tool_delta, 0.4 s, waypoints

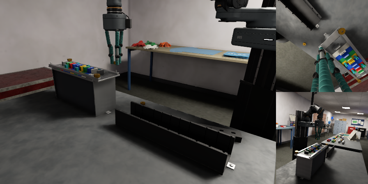R -97 162 808, 1 100 1, -65 1 -76, 23. Base. Camera 408, 1 36 93, 100 -2 0

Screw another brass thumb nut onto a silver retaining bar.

R498501528500500500477 B500499500
